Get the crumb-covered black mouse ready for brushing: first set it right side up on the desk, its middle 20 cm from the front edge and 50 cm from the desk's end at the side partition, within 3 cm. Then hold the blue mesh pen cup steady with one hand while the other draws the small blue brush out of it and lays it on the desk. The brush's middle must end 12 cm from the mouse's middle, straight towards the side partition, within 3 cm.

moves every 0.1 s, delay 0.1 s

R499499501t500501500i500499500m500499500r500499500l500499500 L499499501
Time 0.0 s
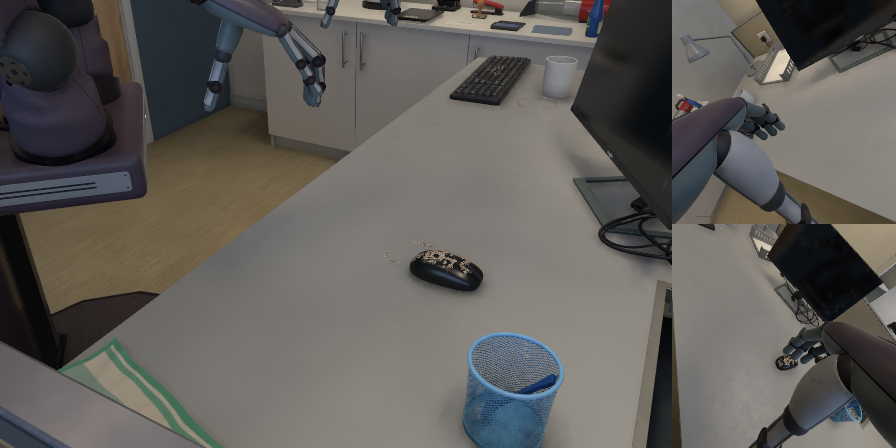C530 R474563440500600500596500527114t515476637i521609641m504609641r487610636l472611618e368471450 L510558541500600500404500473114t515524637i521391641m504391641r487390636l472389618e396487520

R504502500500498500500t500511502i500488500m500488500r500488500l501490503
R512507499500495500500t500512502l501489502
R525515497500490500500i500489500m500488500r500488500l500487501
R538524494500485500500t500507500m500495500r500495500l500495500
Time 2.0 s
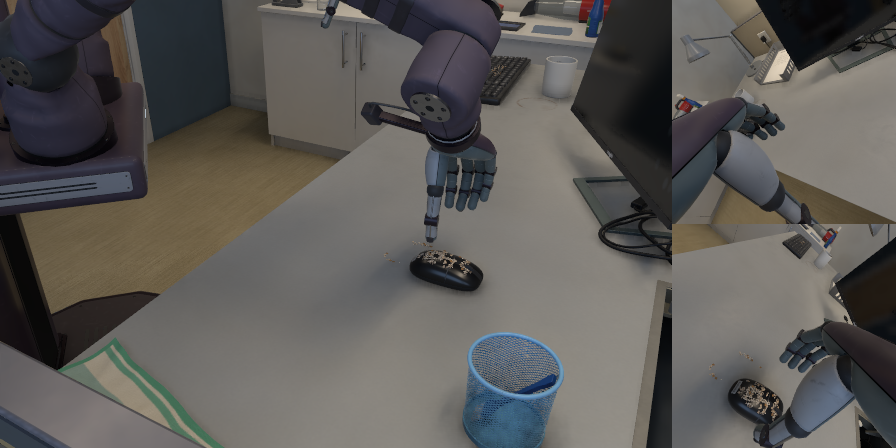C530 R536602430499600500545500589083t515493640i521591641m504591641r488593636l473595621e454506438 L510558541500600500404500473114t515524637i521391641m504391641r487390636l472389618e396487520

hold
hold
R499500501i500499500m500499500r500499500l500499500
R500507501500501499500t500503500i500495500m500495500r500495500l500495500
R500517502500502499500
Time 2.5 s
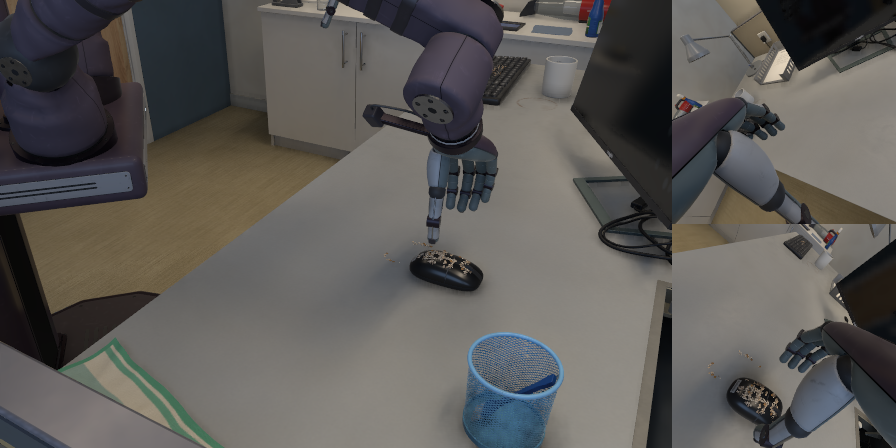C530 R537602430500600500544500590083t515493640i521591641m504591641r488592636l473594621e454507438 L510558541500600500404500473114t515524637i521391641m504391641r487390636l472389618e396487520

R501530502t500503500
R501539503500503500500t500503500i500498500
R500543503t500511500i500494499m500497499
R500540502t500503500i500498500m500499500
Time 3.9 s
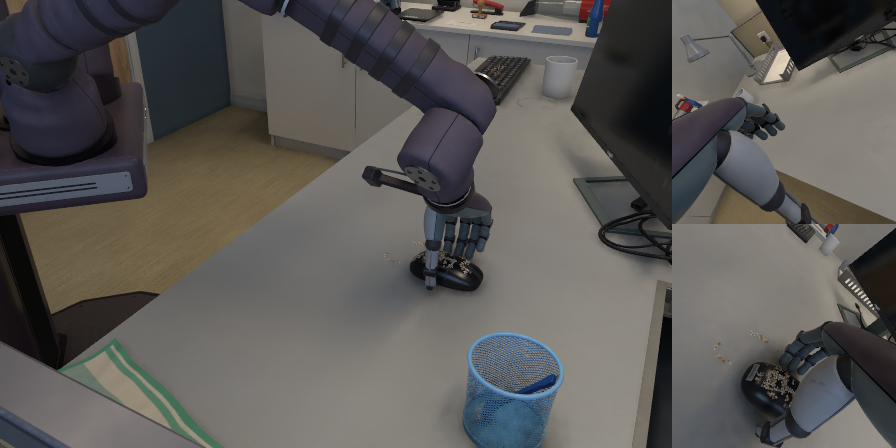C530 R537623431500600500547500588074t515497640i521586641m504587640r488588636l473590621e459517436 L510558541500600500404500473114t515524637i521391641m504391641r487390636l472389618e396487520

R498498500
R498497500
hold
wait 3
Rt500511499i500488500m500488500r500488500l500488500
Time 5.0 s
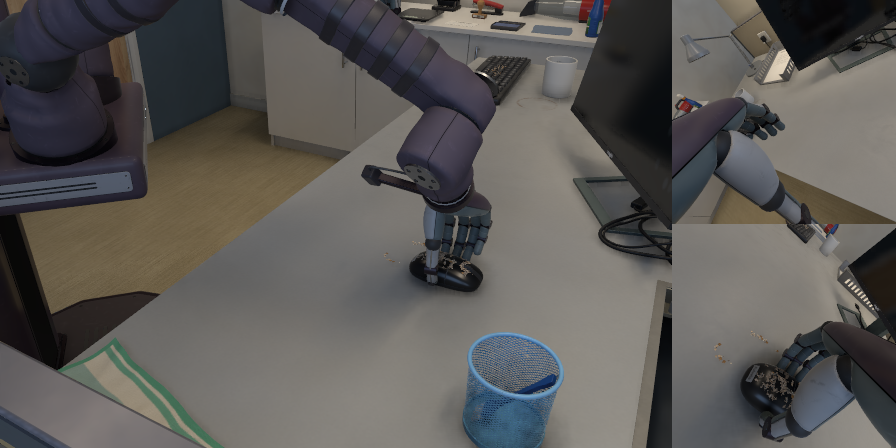C530 R537622431500600500547500588054t515506640i521575641m504576641r488575636l473577621e459517436 L510558541500600500404500473114t515524637i521391641m504391641r487390636l472389618e396487520

Rt500506500i500497499m500500499
Rt500511500i500495499m500499499
R499499501m500497500
Rt500514499i500491499m500493500r500498499l500496500
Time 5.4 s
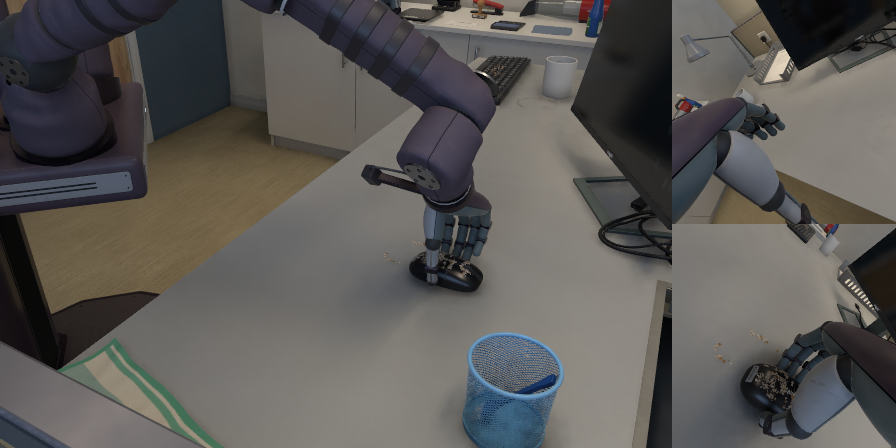C530 R537622431500600500547500588054t515507640i521575641m504576640r487573636l473574621e459517436 L510558541500600500404500473114t515524637i521391641m504391641r487390636l472389618e396487520

Rm500493499
Rl500496500
Ri499492498
Rr500499500
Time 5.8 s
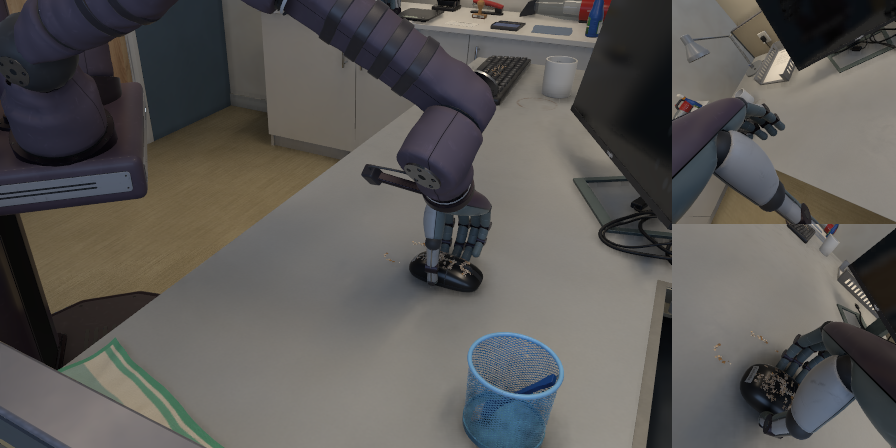C530 R537622431500600500547500588053t515506640i521574641m504574641r487572636l473570621e459517436 L510558541500600500404500473114t515524637i521391641m504391641r487390636l472389618e396487520

hold
hold
hold
hold
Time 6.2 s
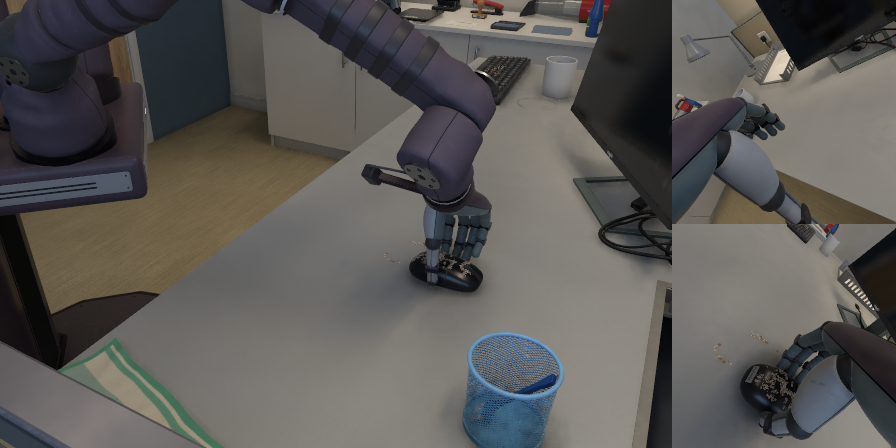C530 R537622431500600500547500588052t515506640i521574641m504574641r487572636l473570621e459517436 L510558541500600500404500473114t515524637i521391641m504391641r487390636l472389618e396487520

R498489501
R494480501
R477476502
R457479503
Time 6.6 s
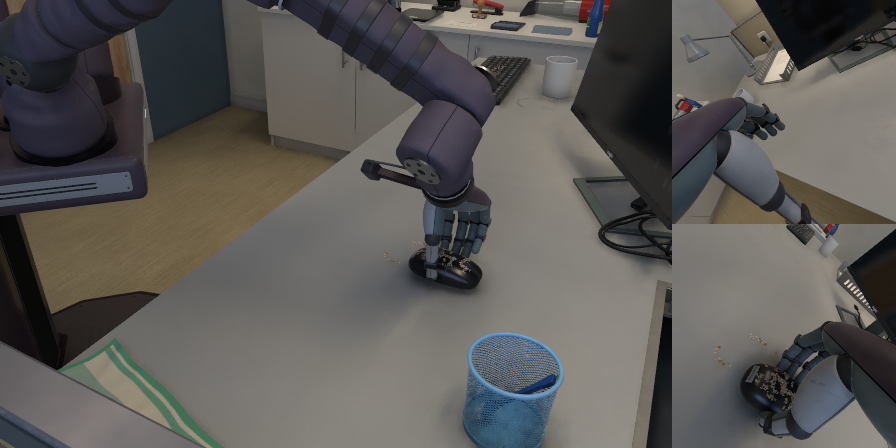C530 R536620431500600500547500588052t515506640i521574641m504574641r487572636l473570621e458515436 L510558541500600500404500473114t515524637i521391641m504391641r487390636l472389618e396487520

R438486503
R428492504
R424496504
R427499505
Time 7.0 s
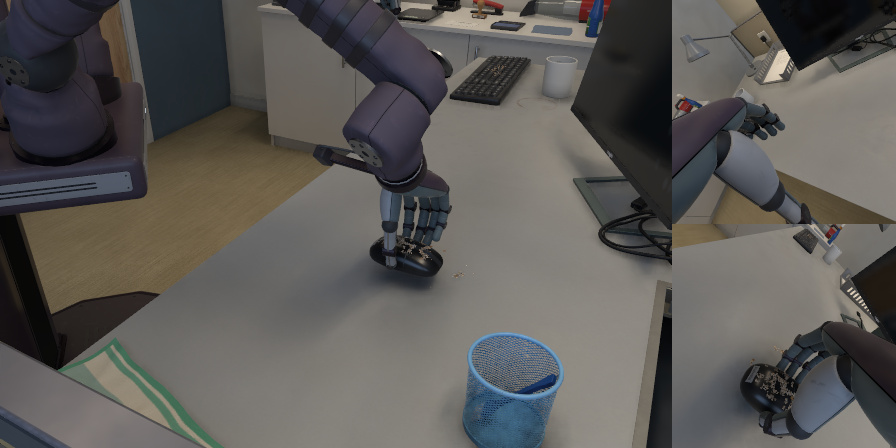C530 R519615432501600500547500588052t515506640i521574641m504574641r487572636l473570621e449503435 L510558541500600500404500473114t515524637i521391641m504391641r487390636l472389618e396487520

R443508504
R462517503
R480521502
R491519501
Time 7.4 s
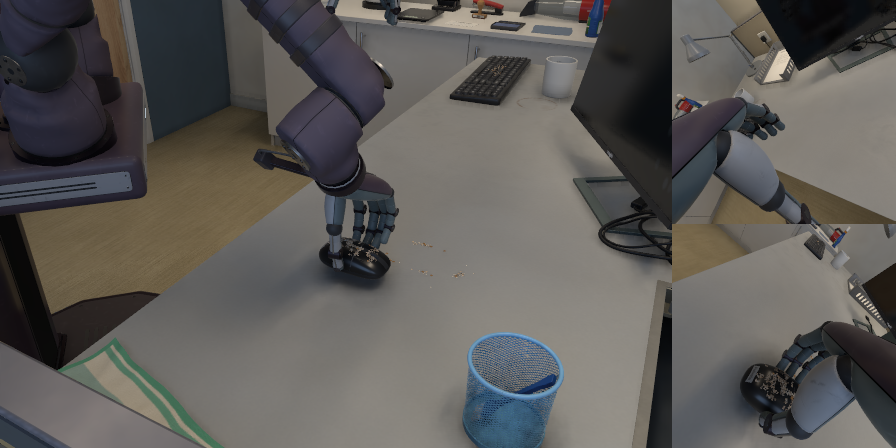C530 R503618433501600500547500588052t515506640i521574641m504574641r487572636l473570621e439495433 L510558542500600500404500473114t515524637i521391641m504391641r487390636l472389618e396487520

R496512501
hold
hold
hold
hold
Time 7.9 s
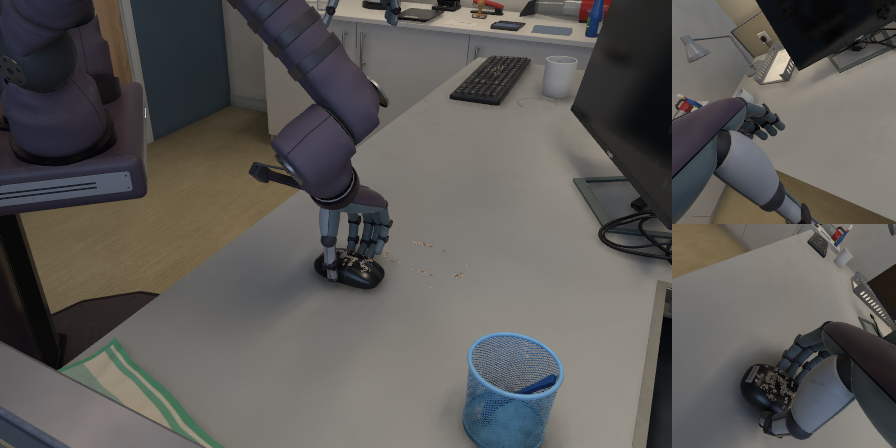C530 R502622433500600500547500588053t515506640i521574641m504575641r487572636l473570621e441497431 L510558541500600500404500473114t515524637i521391641m504391641r487390636l472389618e396487520

Rt500507499i500496499m500497499
Rt499500500i500500501m500499500r500500501
Rt500498500i500502500m500502500r500502500l500502500
Rt500495500i500504500m500504500r500504500l500505500
Rt500490499i500511499m500511500r500509500l500515500
Rm500510500r500513500l500515500
Rt500497500m500506500r500509500l500513500
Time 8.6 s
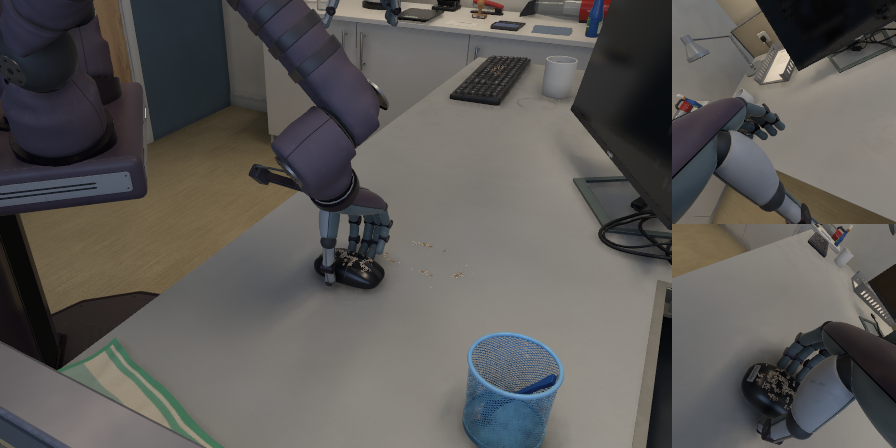C530 R501623433500600500547500588069t515498640i521582641m504582641r487579636l473580621e441497431 L510558541500600500404500473114t515524637i521391641m504391641r487390636l472389618e396487520

Rt500501500i500501500
Rt500502500
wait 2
R499488500499501499500t500488500i500512500m500512500r500513500l500512500
R499476501t500481499i500520500m500520500r500519500l500517500
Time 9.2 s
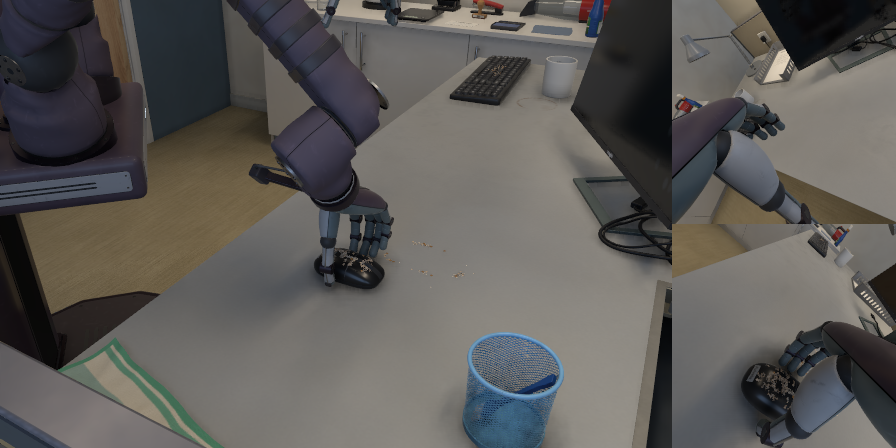C530 R501623433500600500547500588072t515498640i521585641m504586641r487586636l473589621e441497431 L510558541500600500404500473114t515524637i521391641m504391641r487390636l472389618e396487520

R499458501498503498500t500483499r500517500
R499445500497504498500
R504436492496507497500l500502499
R510435483496509496500l500502499
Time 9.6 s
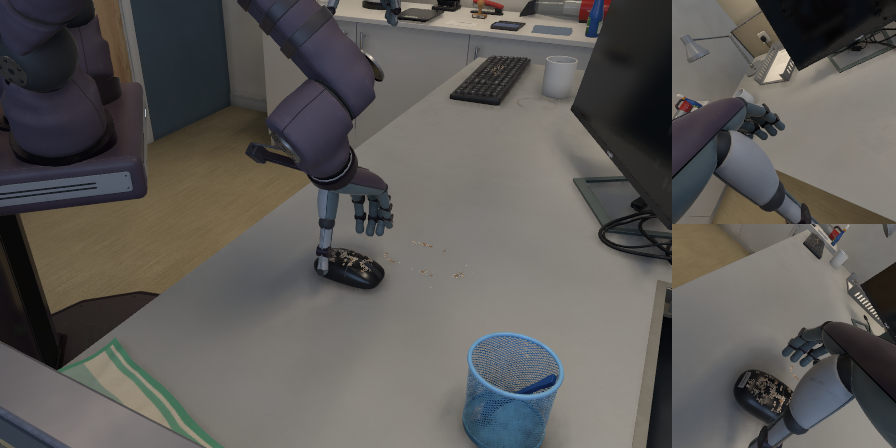C530 R502613433502600499549500587111t515479639i521605641m504605641r487605636l473606621e435491434 L510558541500600500404500473114t515524637i521391641m504391641r487390636l472389618e396487520

R519447468495511495500
R528461455494512494500
R534475446494513494500
R537483440493514493500
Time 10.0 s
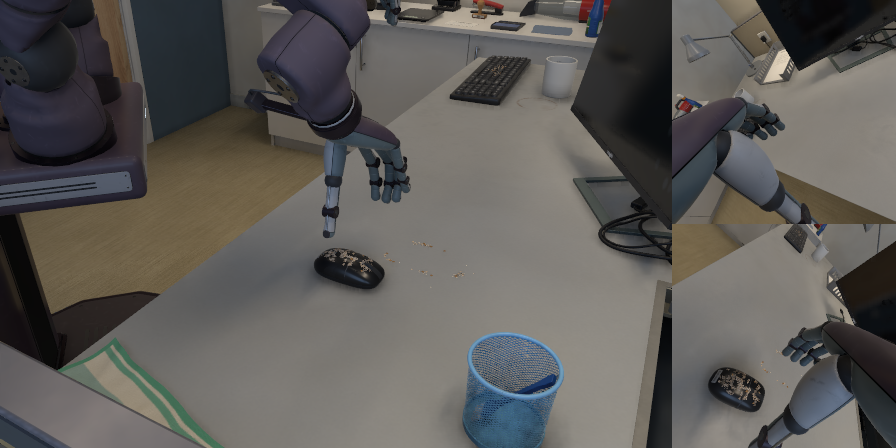C530 R507596425506600493558502581112t515479639i521605641m504606641r487606636l472608620e427484436 L510558541500600500404500473114t515524637i521391641m504391641r487390636l472389618e396487520

R539488439493514493500
R539490438493514493500
R539491438493513493500
R539491438493513493500
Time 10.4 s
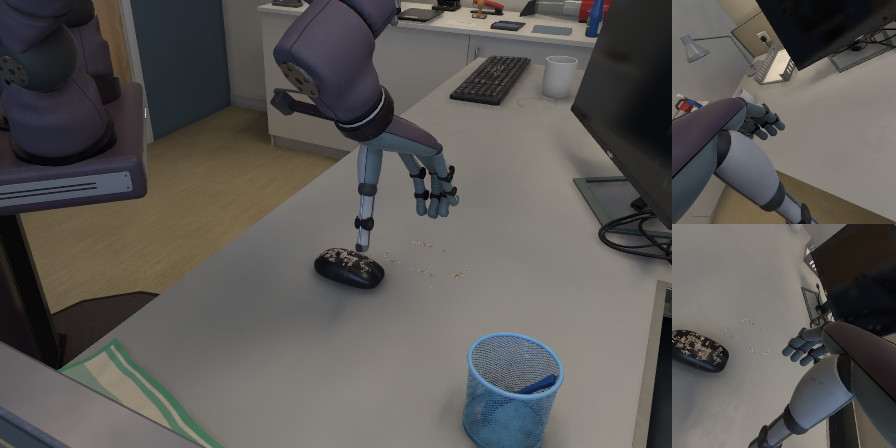C530 R519592406511598485569503572112t515479639i521605641m504606641r487606636l472608620e432488434 L510558541500600500404500473114t515524637i521391641m504391641r487390636l472389618e396487520

R539491438493513493500
R540491438493513493500
R540491438493513493500e530535491
R540491438493513493500
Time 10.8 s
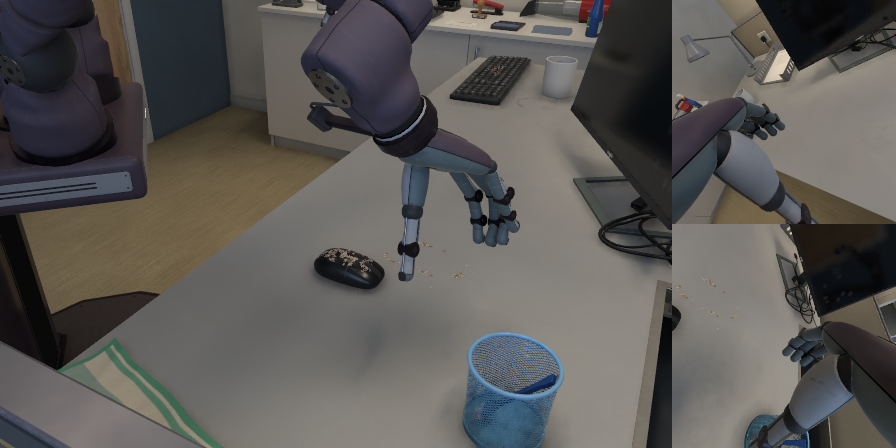C530 R531590387514596477579503562112t515479639i521605641m504606641r487606636l472608620e439496430 L510558541500600500404500473114t515524637i521391641m504391641r487390636l472389618e396487520

R539491440493513493500
R537492443493513493500
R531493452494511494500
R523494463495508495500
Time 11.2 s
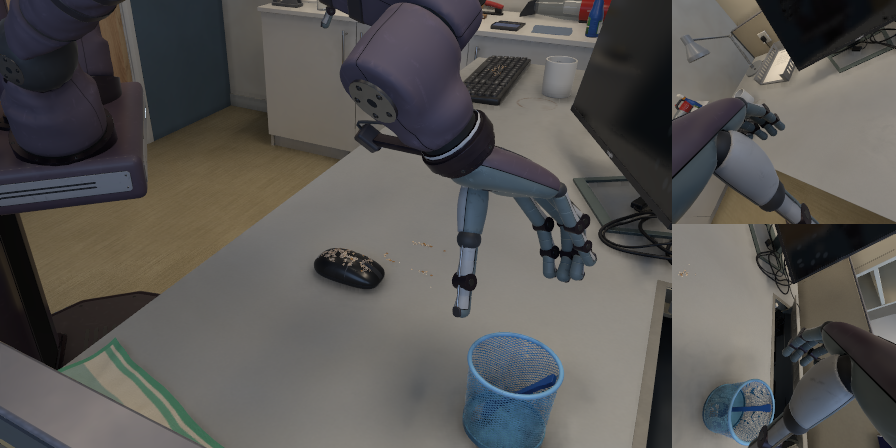C530 R543587367516594469587502550112t515479639i521605641m504606641r487606636l472608620e448509427 L510558541500600500404500473114t515524637i521391641m504391641r487390636l472389618e396487520

R514495478
R507497489
hold
R500498499499501499500
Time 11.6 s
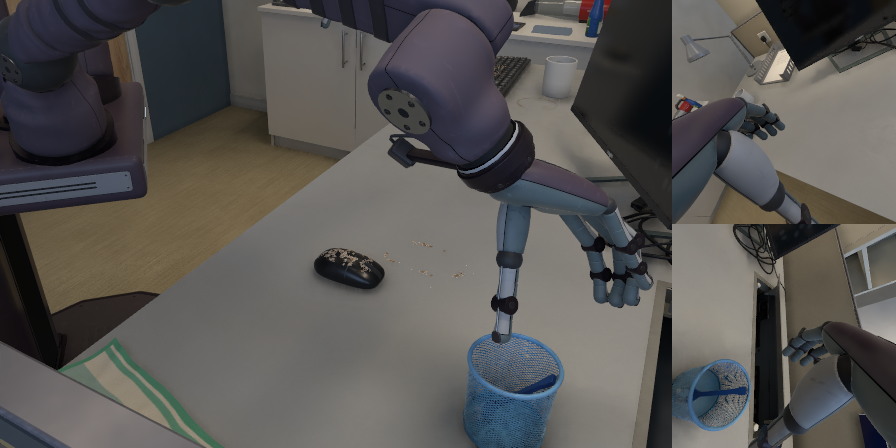C530 R549586358517592464590500544112t515479639i521605641m504606641r487606636l472608620e453518425 L510558541500600500404500473114t515524637i521391641m504391641r487390636l472389618e396487520

hold
hold
hold
R494505504t500503501i500499500r500499500l500499500
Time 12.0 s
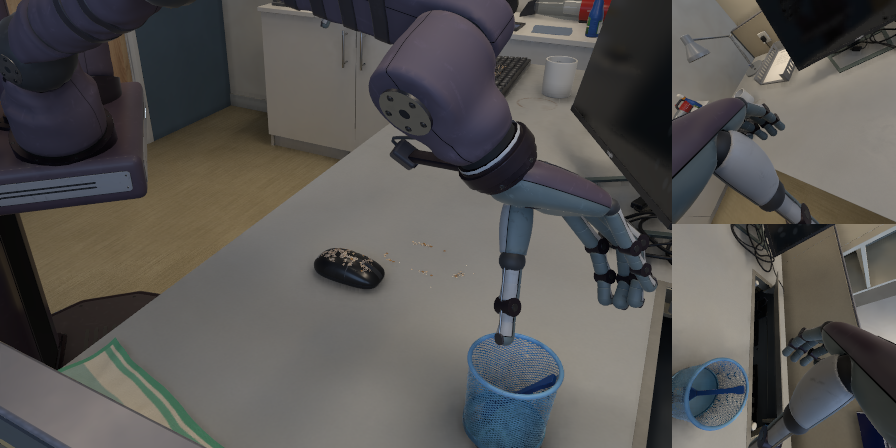C530 R550586357518591463590500543112t515479639i521605641m504606641r487606636l472608620e453518425 L510558541500600500404500473114t515524637i521391641m504391641r487390636l472389618e396487520

R488512506t500502501i500498500m500498500
R482524510
R479532511
R482539510
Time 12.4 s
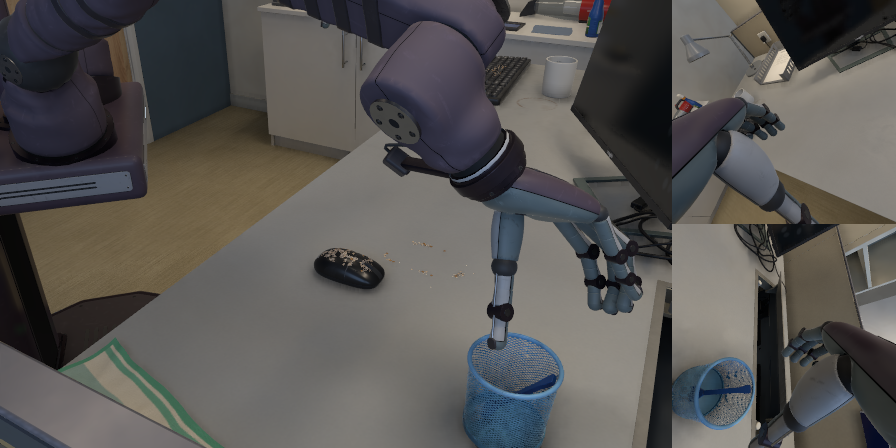C530 R547589358518591463590500543108t515480639i521604640m504604641r487605636l473603622e451515425 L510558541500600500404500473114t515524637i521391641m504391641r487390636l472389618e396487520

R487542507
R493541504
R496538502
R497530501
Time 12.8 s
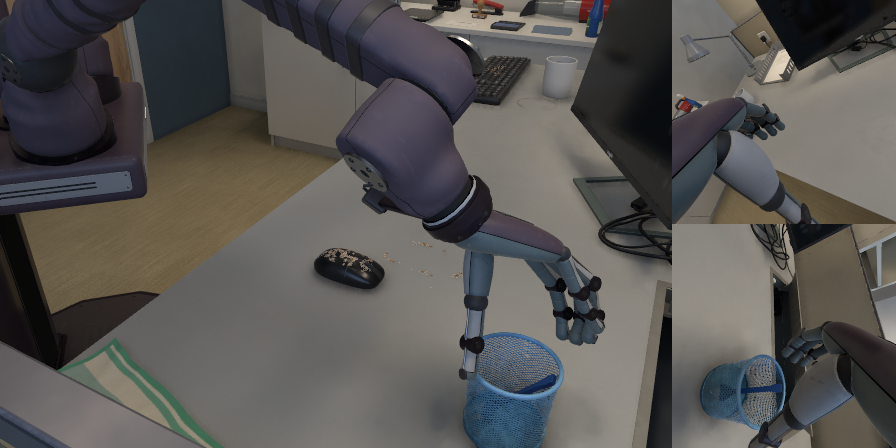C530 R543601361518591463590500543108t515481639i521603641m504604641r487605636l473602622e450514424 L510558541500600500404500473114t515524637i521391641m504391641r487390636l472389618e396487520

R498522501
R499512501
hold
R499502501
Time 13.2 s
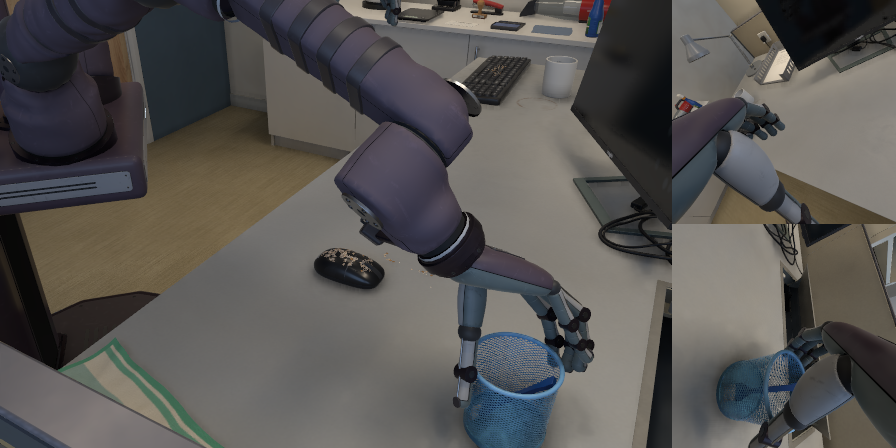C530 R543610361518591463590500543108t515481639i521603641m504604641r487605636l473602622e451518422 L510558541500600500404500473114t515524637i521391641m504391641r487390636l472389618e396487520

hold
hold
Rt500505500i500494500m500494500r500495500l500500498
Rt500512500i500488500m500488500r500489500l500492498
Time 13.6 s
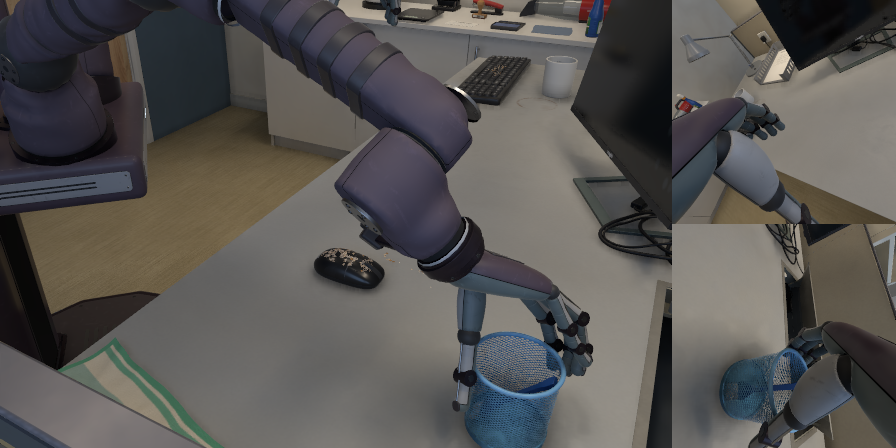C530 R543611361518591463590500543108t515481639i521603641m504604641r487605636l473602622e451518422 L510558541500600500404500473114t515524637i521391641m504391641r487390636l472389618e396487520

Ri500488500m500488500r500489500
Rt500503502i500499500m500501500r500495500l500497499
Rt500507505i500495501m500498500
Rt500512505i500491501m501496500r500499500
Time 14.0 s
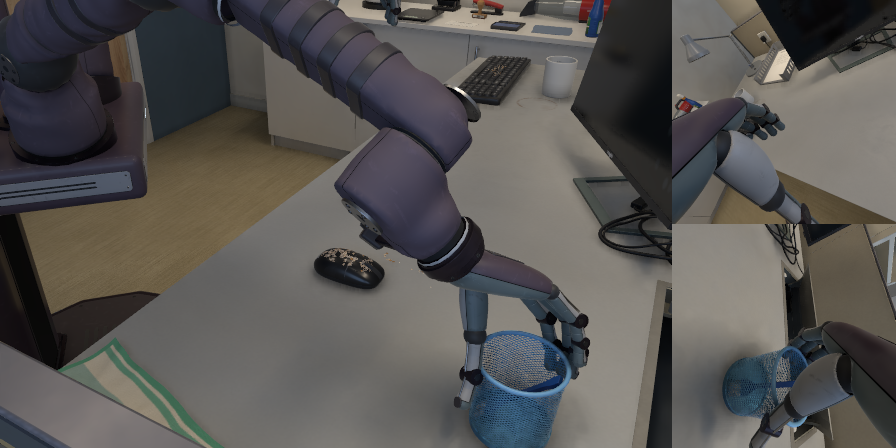C530 R543611361518591463590500543099t515485640i521599640m504599641r487595636l473596621e451518422 L510558541500600500404500473114t515524637i521391641m504391641r487390636l472389618e396487520

Rt500512503i500491501m500495500r500498500
Rt500511502i500492500l500499500
Ri500493500m500496500l500498500
Ri500492500r500498500
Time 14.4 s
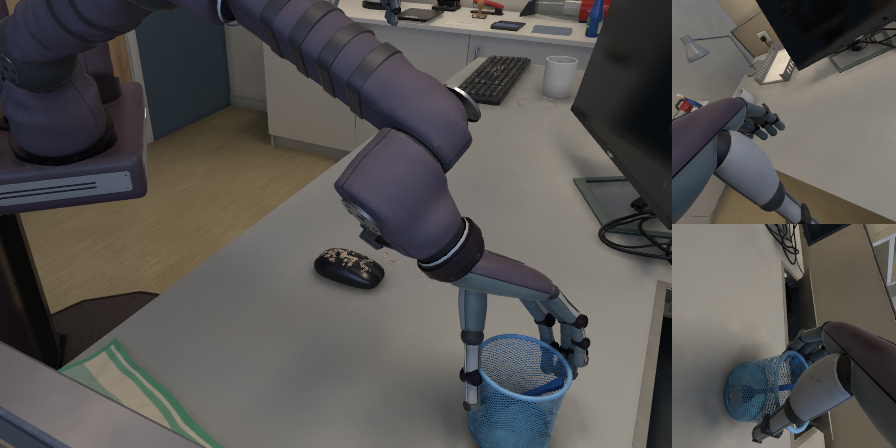C530 R543610361518591463590500543087t516494643i521595641m504596641r487593636l473596621e451518422 L510558541500600500404500473114t515524637i521391641m504391641r487390636l472389618e396487520

Ri500492500m500495499
Rt499506500i500491500m500495499r500498500l500499500
hold
R499497501t500508500r500498500l500498500
R499489502t501510500i499492500m500495500r500498500l500497500
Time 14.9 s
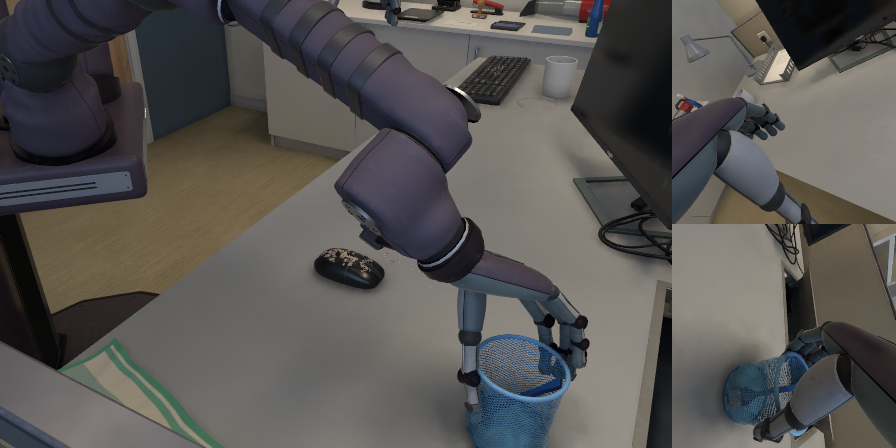C530 R543611361518591463590500543084t515494642i521592641m504594640r487591636l473594621e451518422 L510558541500600500404500473114t515524637i521391641m504391641r487390636l472389618e396487520

R498481506
R497480522t500511501i499491500m500495500r500498500l499498500
R496484542t500512501m500495500l499498500
R496490559r500498500l500498500
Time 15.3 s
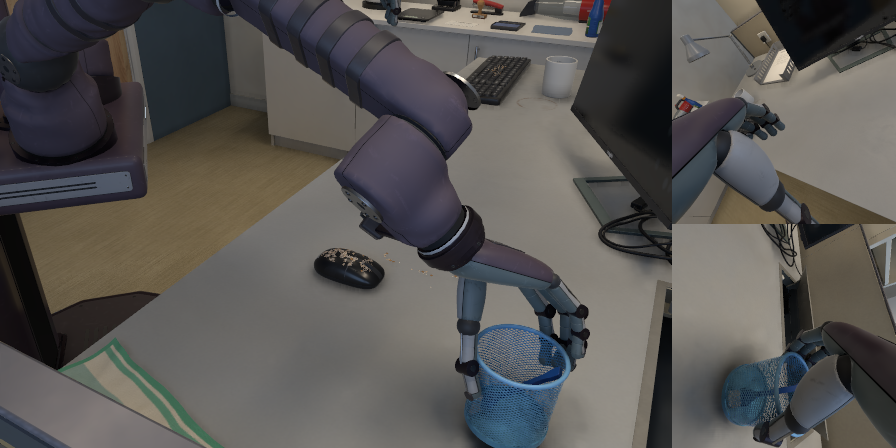C530 R543607362518591463590500543083t515494641i521591641m504592641r487590636l473591621e450515423 L510558541500600500404500473114t515524637i521391641m504391641r487390636l472389618e396487520

R495494568i500492499
R494497572
R494498573e495470532
R493499574e496473533
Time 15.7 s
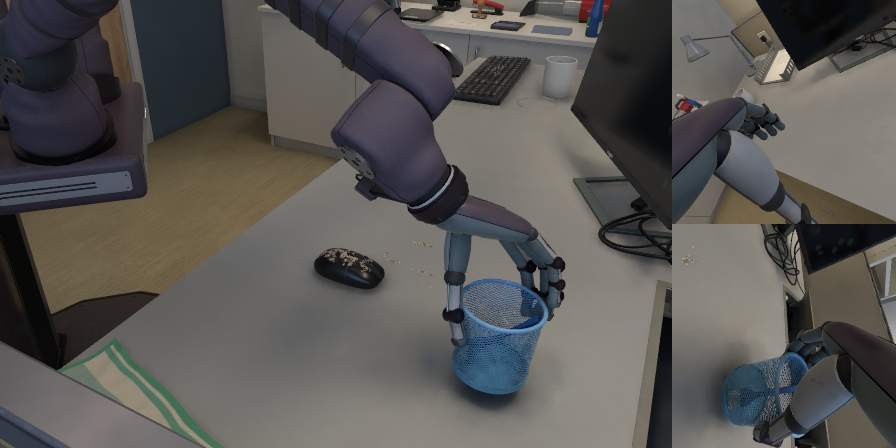C530 R542605381518591463590500543082t515494641i521590641m504592641r487589636l473589621e447504431 L510558542500600500404500473114t515524637i521391641m504391641r487390636l472389618e396487520

R493499574
R493499575
R494498574
R494498573
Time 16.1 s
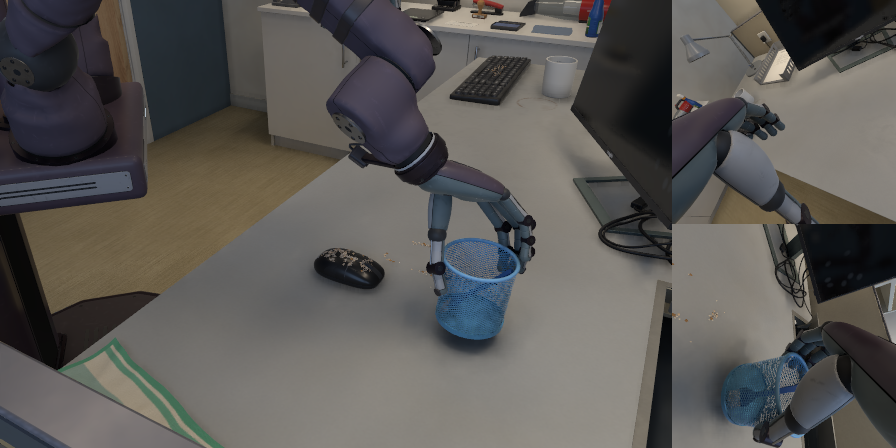C530 R541605403518591463590499543082t515493641i521590641m504592641r487589636l473589621e446496440 L510558541500600500404500473114t515524637i521391641m504391641r487390636l472389618e396487520

R494499570
R495506556
R496512539
R497516522t499513501
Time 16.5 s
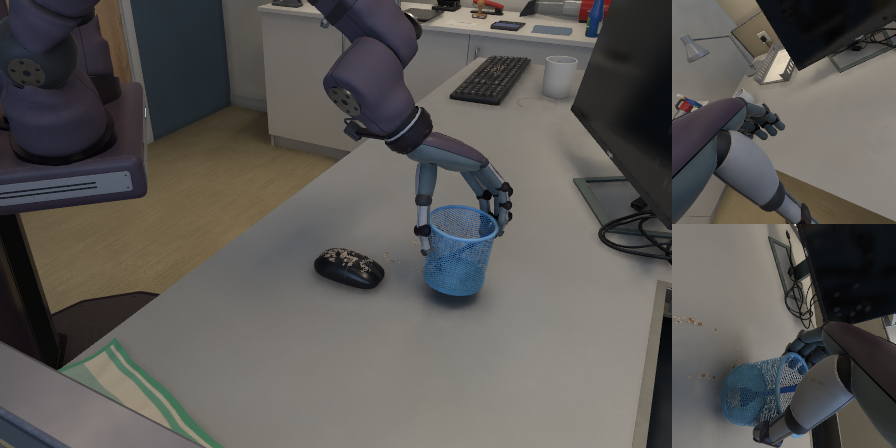C530 R540605424518591463590499543082t516493641i521590641m504592641r487589636l473589621e445491451 L510558542500600500404500473114t515524637i521391641m504391641r487390636l472389618e396487520

R498515510
hold
R499505502
R499501501
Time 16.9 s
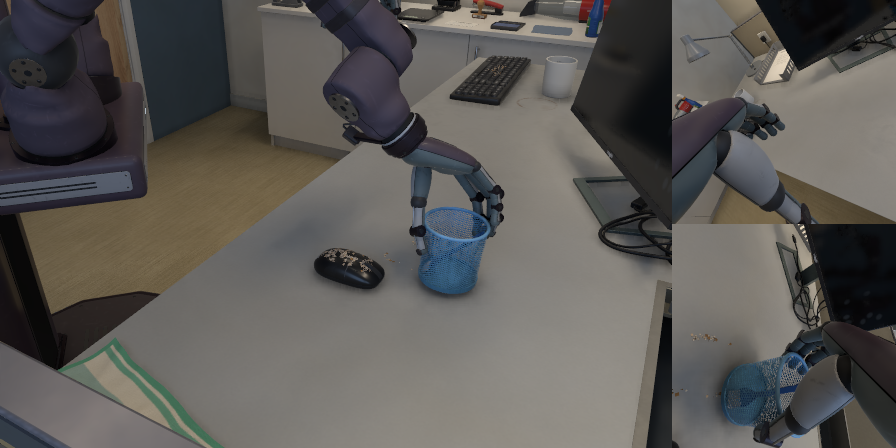C530 R539610429518591463590500543082t515494641i521590641m504592641r487589636l473589621e447492452 L510558541500600500404500473114t515524637i521391641m504391641r487390636l472389618e396487520

hold
hold
hold
hold
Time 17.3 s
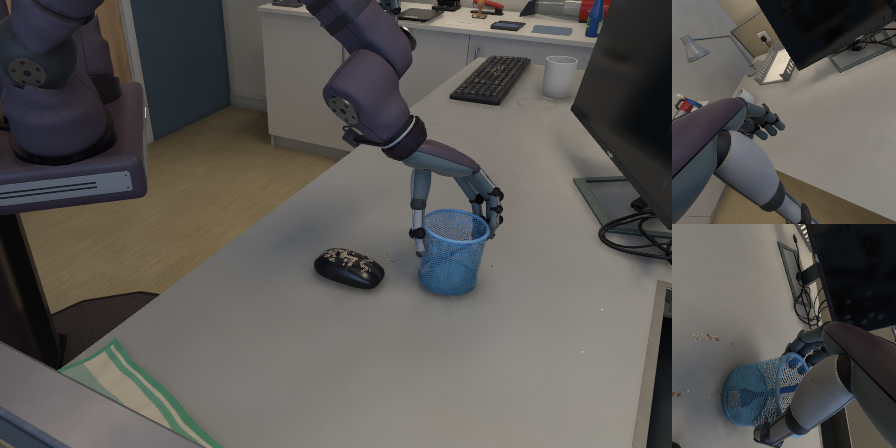C530 R539611430518591463590500543082t515493641i521590640m504592641r487589636l473589621e447493452 L510558541500600500404500473114t515524637i521391641m504391641r487390636l472389618e396487520

Rt500506501i500497500m500498500
Rt500499500i500501500m500501500r500501500
Rt500497500i500503500m500503500r500503500l500503500
Rt500496500i500505500m500505500r500505500l500505500
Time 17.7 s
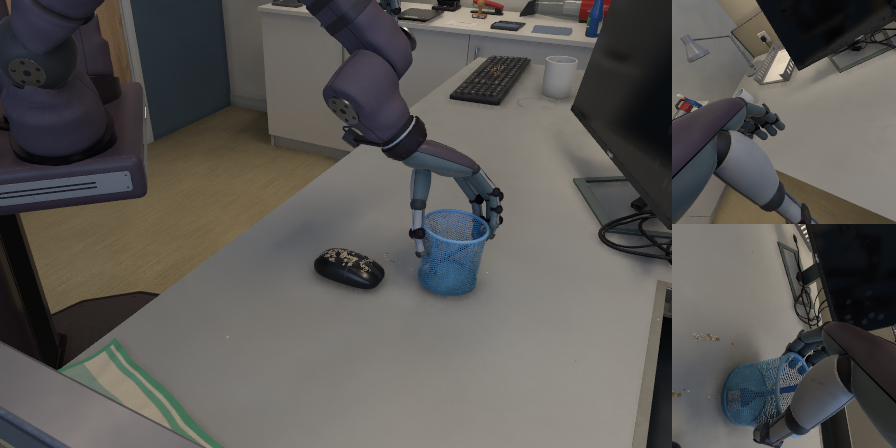C530 R539611430518591463590500543084t515493641i521591640m504592641r487589636l473589621e447493452 L510558541500600500404500473114t515524637i521391641m504391641r487390636l472389618e396487520

Rt500489499i500514500m500512500r500515500l500515500
R499499501t500490498i500512500m500510500l500515499
Ri500507500l500510499
Rl500501501
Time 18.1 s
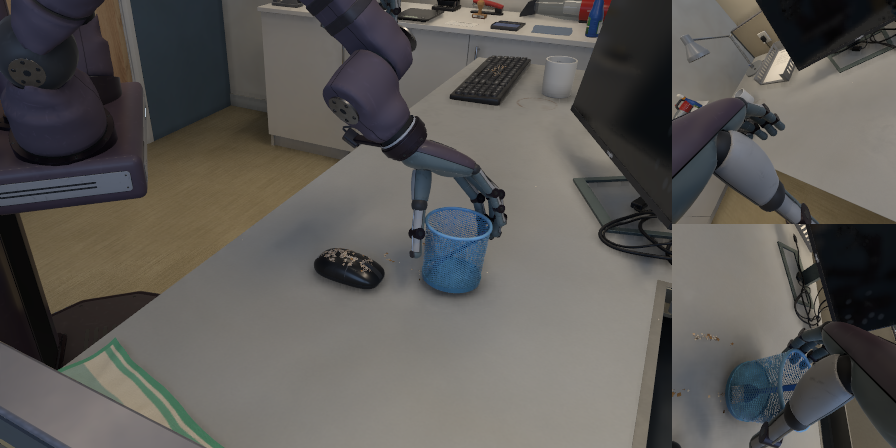C530 R539611430518591463590500543107t515482640i521604641m504603641r487603637l473604621e447493452 L510558541500600500404500473114t515524637i521391641m504391641r487390636l472389618e396487520

hold
Rl500501500
hold
hold
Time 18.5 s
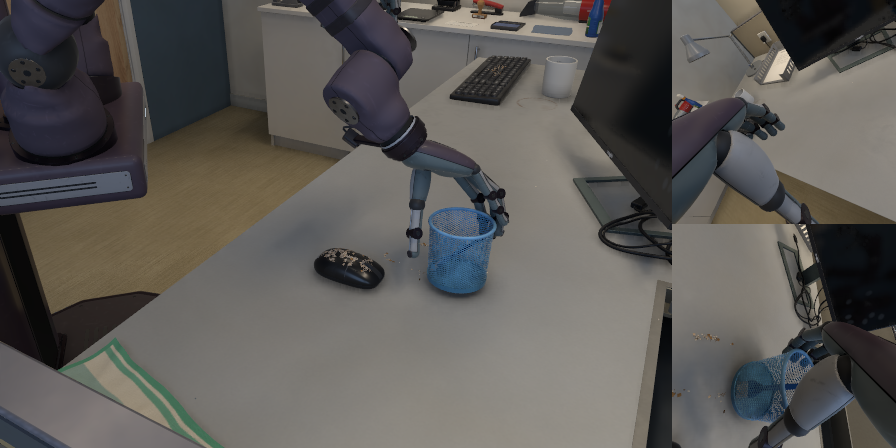C530 R539611430518591463590500543109t515480639i521605641m504605641r487605636l473606621e447493452 L510558541500600500404500473114t515524637i521391641m504391641r487390636l472389618e396487520

hold
hold
hold
hold
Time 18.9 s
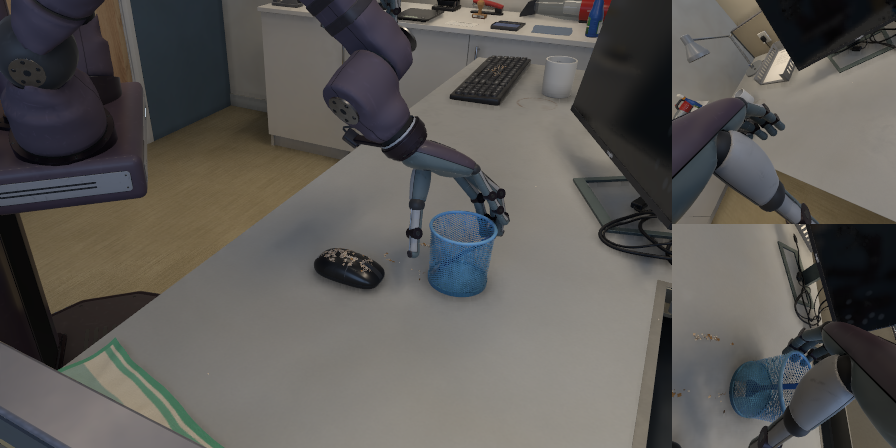C530 R539611430518591463590500543109t515480639i521605641m504605641r487605636l472607620e447493452 L510558541500600500404500473114t515524637i521391641m504391641r487390636l472389618e396487520

hold
hold
hold
R499492500 L501502494497500499500t500497501i500503500m500504500r500503500l500503501
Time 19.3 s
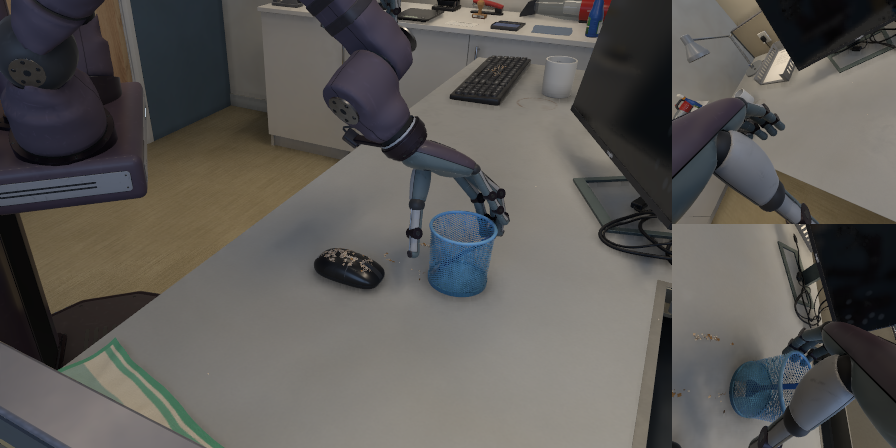C530 R539611430518591463590500543109t515480639i521605641m504605641r487605636l472607620e447493452 L510558541500600500404500473114t515524637i521391641m504391641r487390636l472389618e396487520

R499485500 L503505487493501498500t500495502i500503501m500502500r500504500
R499476501500499500500 L508509475487501497500t500482506i500510502m500505501l500502501
R498470501 L511513466482502496500t500499500i500502500m500501500
R498464501500498500500 L514516459478502495500
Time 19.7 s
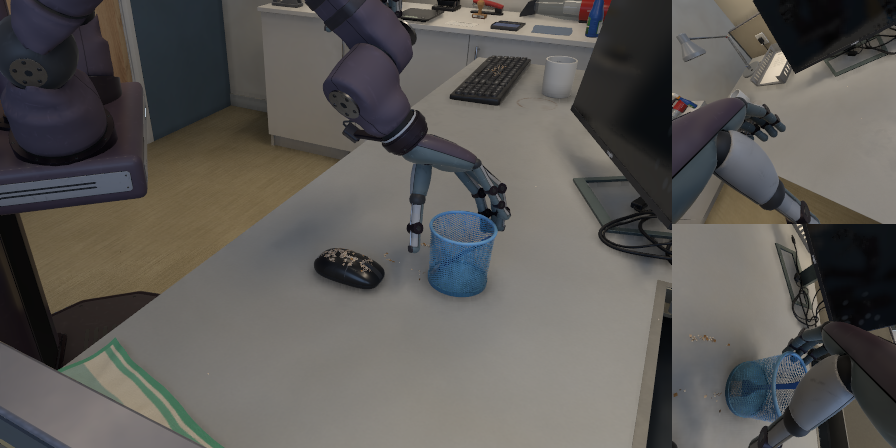C530 R539608429518591463590500543109t515480639i521605641m504605641r487605636l472607620e446491453 L511559538501600495404500474108t515518640i521395642m504394641r487394636l472392619e396487521

R498460500500498499500 L515518455476503495500
R497463500499494498500 L516519454475503495500
R495470499498491498500 L516520453475503494500
R494478498497487497500 L516520452475502494500t500501500
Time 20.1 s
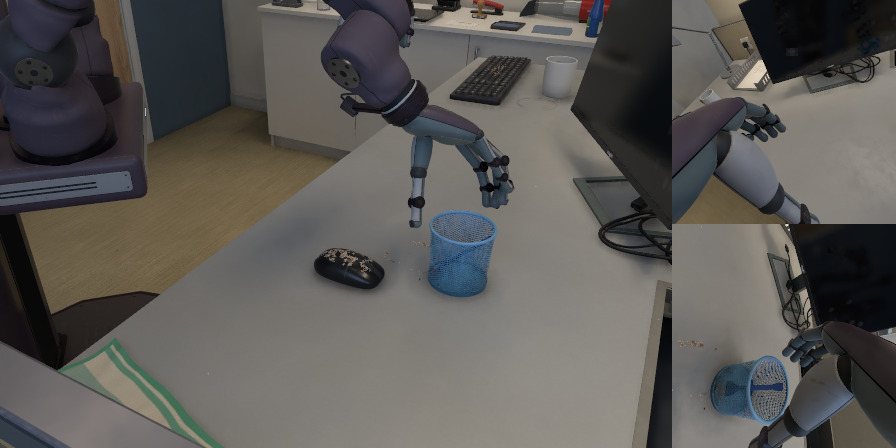C530 R539597430520591464589499546109t515480639i521605641m504605641r487605636l472607620e441486456 L516565524505596472403498477111t515520638i521395641m504394641r487394636l472392620e401485527

R493483498497485496500 L516520451475502494500
R494487498497484496500e483498471 L516520452475502494500
R493490498497484496500 L516521452474502494500
R494492498497484496500 L517520452474502494500
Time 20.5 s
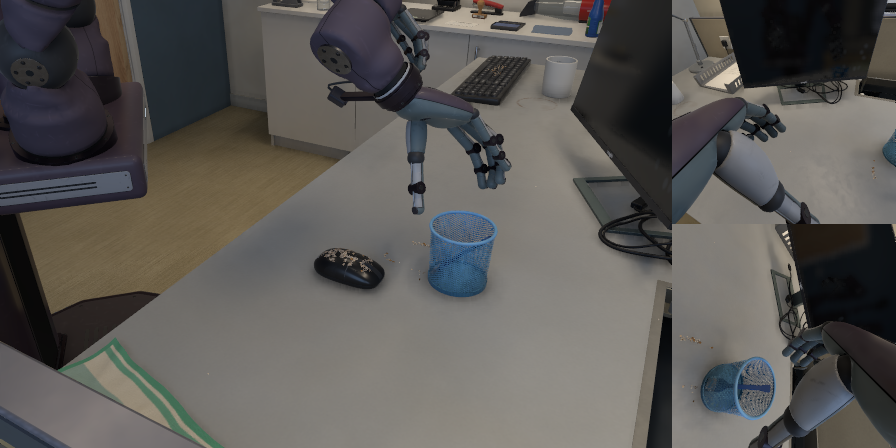C530 R538591429528589464581498558109t515480639i521605641m504605641r487605636l472607620e435484449 L521571507508585449402498480112t515522638i521395641m504394641r487394636l472392620e409486536

R494493498497485496500 L517520452474502494500e548525556
R494494498498486496500 L516518455476502495500
R494494498498487496500 L514517460479502495500
R495495498498488497500 L513515464480501496500
